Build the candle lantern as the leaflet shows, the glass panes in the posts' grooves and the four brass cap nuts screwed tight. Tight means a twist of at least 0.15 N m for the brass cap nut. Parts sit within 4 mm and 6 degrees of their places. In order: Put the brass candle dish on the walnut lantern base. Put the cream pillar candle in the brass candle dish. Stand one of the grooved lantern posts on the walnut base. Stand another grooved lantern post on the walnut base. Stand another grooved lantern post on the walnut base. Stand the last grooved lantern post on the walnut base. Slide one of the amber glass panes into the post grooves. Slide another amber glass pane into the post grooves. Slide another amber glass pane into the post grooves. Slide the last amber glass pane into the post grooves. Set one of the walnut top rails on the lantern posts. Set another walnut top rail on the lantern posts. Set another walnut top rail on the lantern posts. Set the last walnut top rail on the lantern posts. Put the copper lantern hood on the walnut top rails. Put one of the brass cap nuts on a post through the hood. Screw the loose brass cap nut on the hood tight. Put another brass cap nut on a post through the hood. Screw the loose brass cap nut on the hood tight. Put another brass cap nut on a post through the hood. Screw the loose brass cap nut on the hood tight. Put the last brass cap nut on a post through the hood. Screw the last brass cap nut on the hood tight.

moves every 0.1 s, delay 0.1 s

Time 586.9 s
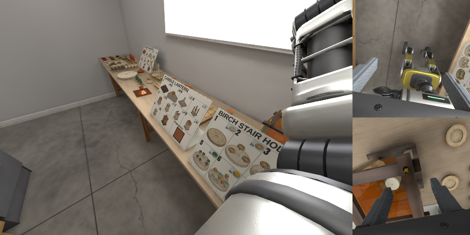C540 R636585336500600500559500419064e571500324 L430494263500600500582500557110e410473203 E465540

R500462500
R500476500
R500492500
hold
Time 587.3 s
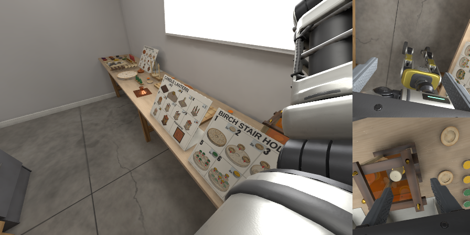C540 R637574336500600500559500419064e569497323 L430494263500600500582500557110e410473203 E465540

hold
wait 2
B502500500
B506500500
B513500500
